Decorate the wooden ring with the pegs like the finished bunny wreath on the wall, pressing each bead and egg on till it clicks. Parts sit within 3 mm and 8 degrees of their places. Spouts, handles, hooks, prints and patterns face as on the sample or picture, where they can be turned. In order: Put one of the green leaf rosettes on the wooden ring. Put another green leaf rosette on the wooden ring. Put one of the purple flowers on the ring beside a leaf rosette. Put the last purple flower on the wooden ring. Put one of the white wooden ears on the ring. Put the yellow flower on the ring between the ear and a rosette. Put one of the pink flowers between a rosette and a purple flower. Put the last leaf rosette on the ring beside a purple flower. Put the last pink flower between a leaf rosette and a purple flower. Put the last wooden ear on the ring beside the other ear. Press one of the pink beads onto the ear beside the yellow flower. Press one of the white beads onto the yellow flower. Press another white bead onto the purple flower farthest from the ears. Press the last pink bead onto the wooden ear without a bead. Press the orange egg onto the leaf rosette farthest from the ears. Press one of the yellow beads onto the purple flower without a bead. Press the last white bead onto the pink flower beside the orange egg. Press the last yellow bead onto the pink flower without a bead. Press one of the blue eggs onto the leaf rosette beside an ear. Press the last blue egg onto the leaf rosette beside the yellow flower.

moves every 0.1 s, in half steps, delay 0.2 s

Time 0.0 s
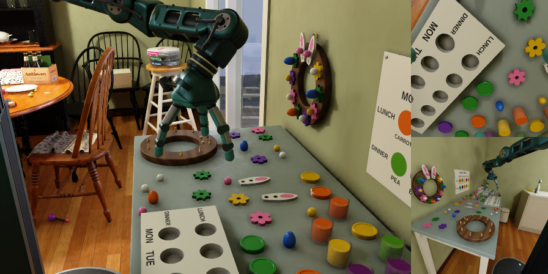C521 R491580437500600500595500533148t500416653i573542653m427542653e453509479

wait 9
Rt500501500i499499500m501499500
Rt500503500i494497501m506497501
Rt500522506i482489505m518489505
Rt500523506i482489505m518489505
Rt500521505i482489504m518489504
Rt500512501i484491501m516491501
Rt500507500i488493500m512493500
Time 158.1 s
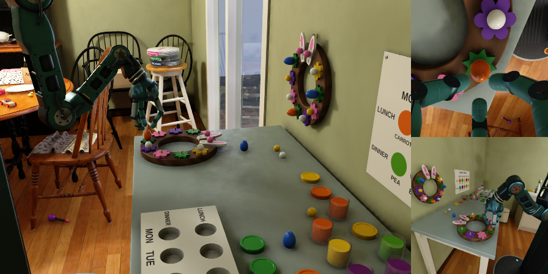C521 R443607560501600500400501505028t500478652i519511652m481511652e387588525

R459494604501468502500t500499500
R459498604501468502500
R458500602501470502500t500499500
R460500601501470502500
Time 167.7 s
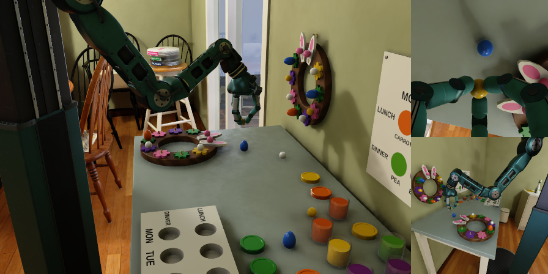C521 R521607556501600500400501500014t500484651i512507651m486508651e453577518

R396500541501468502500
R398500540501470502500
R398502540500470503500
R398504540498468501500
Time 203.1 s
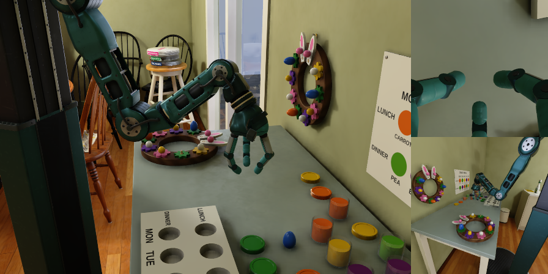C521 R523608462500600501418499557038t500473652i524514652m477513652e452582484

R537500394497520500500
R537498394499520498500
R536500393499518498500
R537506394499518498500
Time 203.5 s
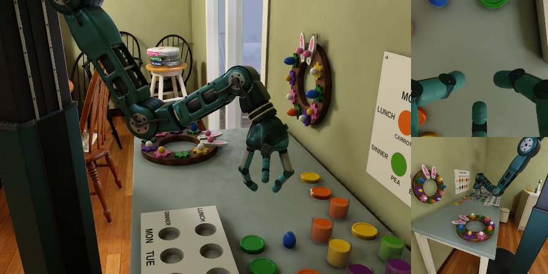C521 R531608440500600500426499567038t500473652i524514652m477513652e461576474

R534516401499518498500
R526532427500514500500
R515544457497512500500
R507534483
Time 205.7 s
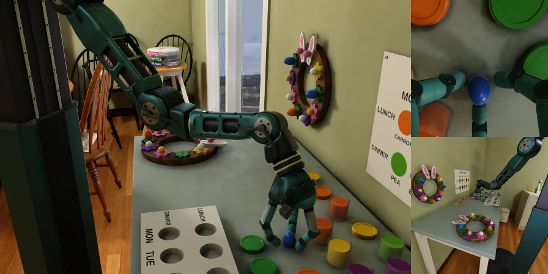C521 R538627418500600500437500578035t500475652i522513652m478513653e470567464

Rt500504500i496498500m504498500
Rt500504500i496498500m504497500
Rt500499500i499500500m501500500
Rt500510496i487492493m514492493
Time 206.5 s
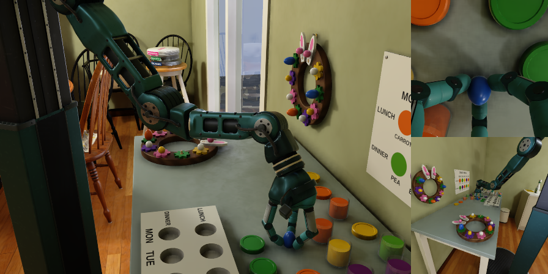C521 R538627418500600500437500578021t500481651i516509651m485509652e469567464

Rm531482476
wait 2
R500470503
R497438507
R486416525502496499500
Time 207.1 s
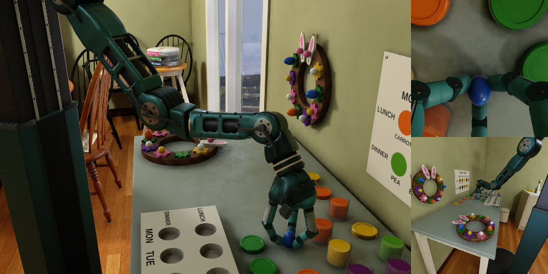C521 R538625418500600500437500578020t500481651i516509651m485509651e469568464

R471414546502490499500
R456432572501486502500
R447458590500482503500
R441482602501482502500
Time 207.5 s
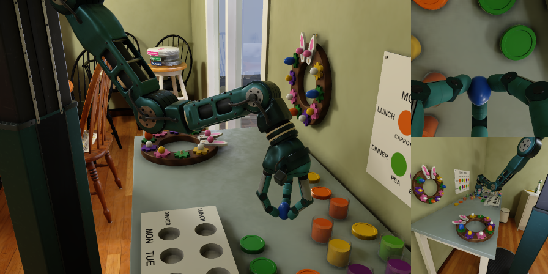C521 R533608427501600500433501574020t500481651i516509651m485509651e465572468

R439494603501482502500
R438502605501482502500
R439502603501480502500
R438502605501480502500
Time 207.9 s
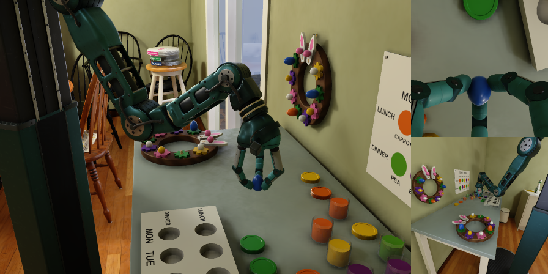C521 R521606448501600499424501565020t500481651i516509651m485509651e453581479

R438502605501482502500
R438502605501482502500
R439502603501482502500
R439502603501482502500
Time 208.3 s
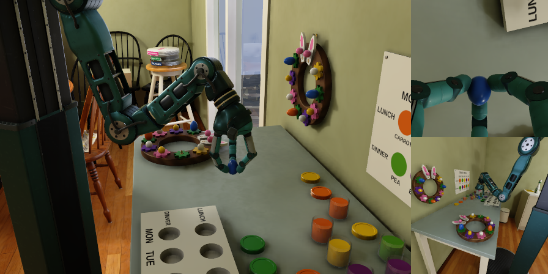C521 R508606469501600499416501554020t500481651i516509651m485509651e439586488

R439502603502482503500
R441502602501482502500
R440502605501482502500
R440500605503482500500
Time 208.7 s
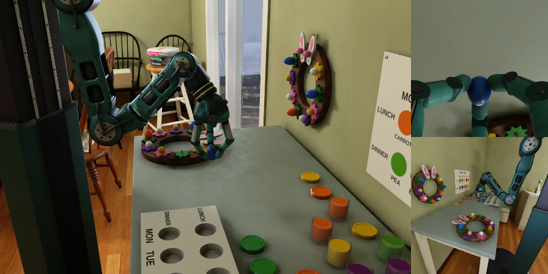C521 R496606490500600499409501542020t500481651i516509651m485509651e427588491

R439500603503482500500i469481477
R439506603501482502500i469481477m530482477
R442512601501482502500i469481476m530482477
R454522583501484502500i469481476m530482477
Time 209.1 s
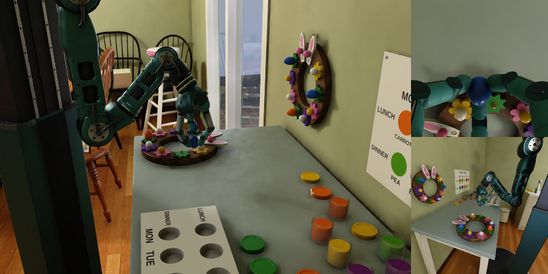C521 R483606512501600500405501530020t500481651i516509651m485509651e420588490

R466530559501488502500i469481477m530482477
R482524533i469481477m530482477
Ri469480477m530482477
Ri469480476m530482477
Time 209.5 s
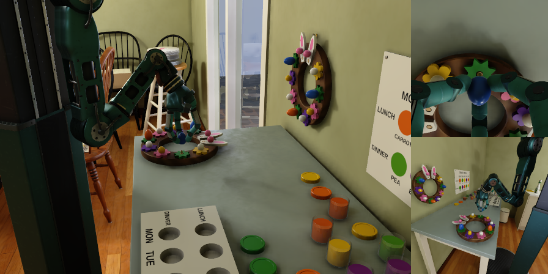C521 R476611525500600499402500522020t500481651i516509651m485509651e419588489

Ri469480476m530482477
R500504500i469480477m530482477
R501520502500498500500i469480477m530482477
R502538503i469480477m530482477
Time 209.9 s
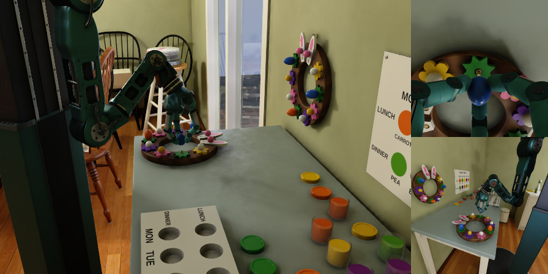C521 R476611525500600500402500522020t500481651i516509651m485509651e419588489

R501540502i469480477m530482477
R500534500i470480477m530481477
R500530500i469480476m530482477
R501528502i470480477m530481477
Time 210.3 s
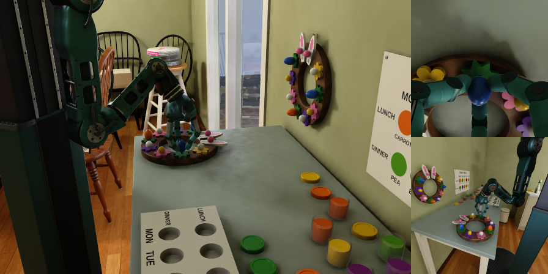C521 R476619525500600500402500521020t500481651i516509651m485509651e416588486

R501526502501500502500i468482476m531482476
R500524500
R501514502
R501506502
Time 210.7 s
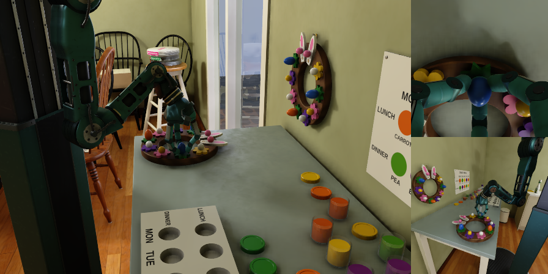C521 R476620525501600501402501521020t500481651i516509651m485509651e416588486

R500496500
R500488500
hold
R500490500
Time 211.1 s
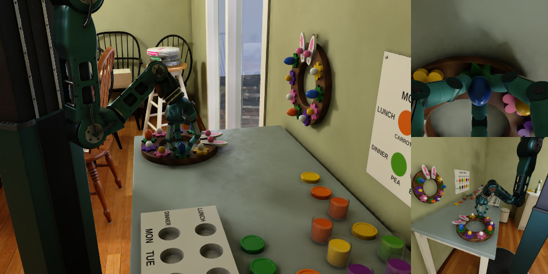C521 R476619525500600500402500521020t500481651i516509651m485509651e416588486

hold
hold
hold
R500508500
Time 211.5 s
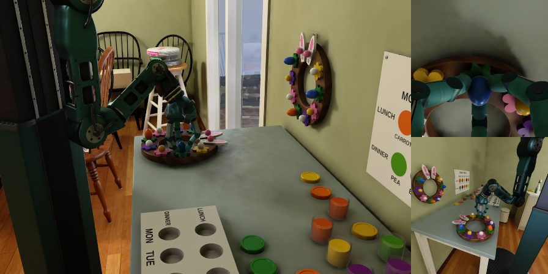C521 R476618525500600500402500521020t500481651i516509651m485509651e416588486

R500518500
R498524501
R498528501
R498530501
R500528500
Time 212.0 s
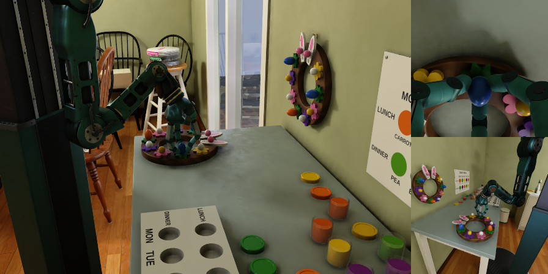C521 R476619525501600501402501521020t500481651i516510651m485509651e416588486

R500516500
R500504500
R500496500
R500488500
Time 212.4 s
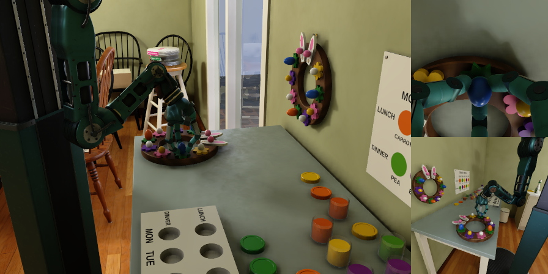C521 R476619525501600501402501521020t500481651i517510651m485509651e416588486

R498488501
hold
hold
hold
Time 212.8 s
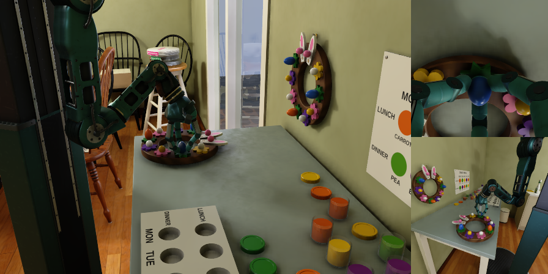C521 R476618526500600500402500521020t500481651i516510651m485509651e417588487

R502500499t500520490i475485484m525486483
Rt500507497i491495496m509495496
R500500500t500499500i501500500m499500500
Rt500499500
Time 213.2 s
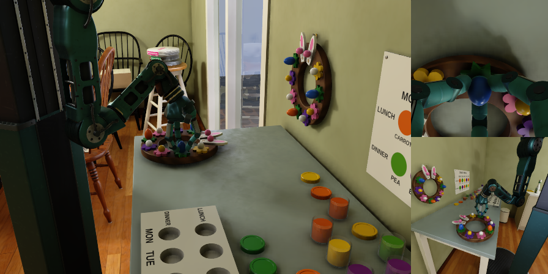C521 R476618525500600500402500521021t500481651i517510651m485509651e416588486

R498490501t500499499i501501499m499501499
R499480498t500498499i501501499m498501499
R500462500
R500448500t500499500m497502500
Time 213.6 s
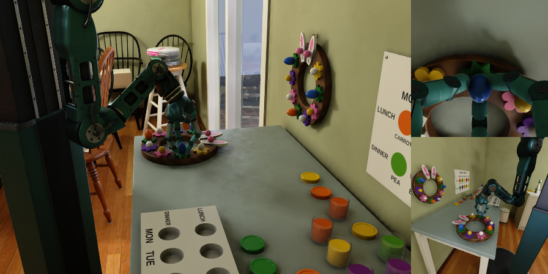C521 R476617526500600501402500521025t500479651i518511651m483510651e417588487

R500442500t500499501i502501501m497502501
R500448500t500498501m497502501
R500468500t500498501i502501501
Rm498501501
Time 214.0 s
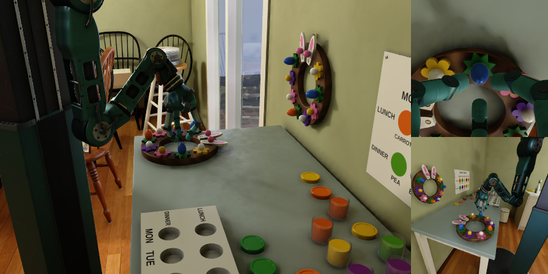C521 R476607525500600501402500521030t500477651i520512651m480511651e422588492

Rt500499501
hold
hold
R500500500
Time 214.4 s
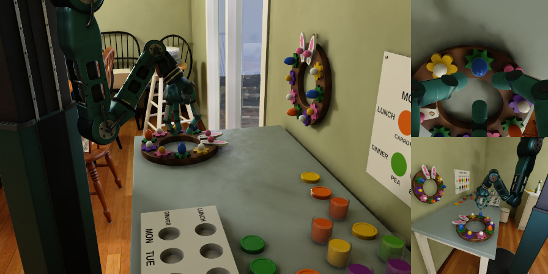C521 R476604525500600500402500521033t500475652i521512652m478513652e423588493

hold
hold
hold
hold
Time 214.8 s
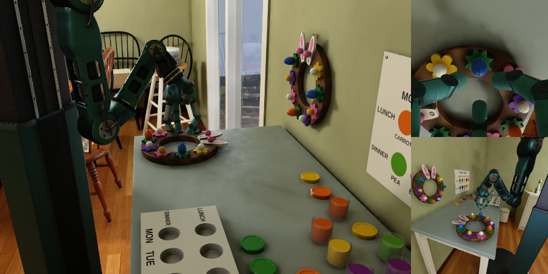C521 R476604525500600500402500521033t500475653i521512652m478513652e423588493

hold
hold
hold
hold
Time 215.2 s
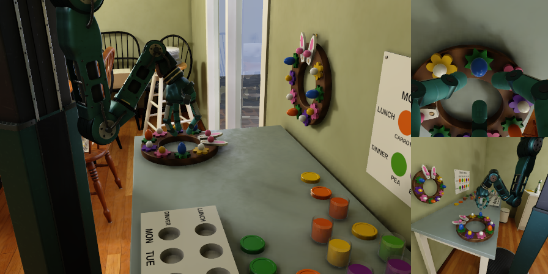C521 R476604525500600500402500521033t500475653i521512652m478513652e423588493

done
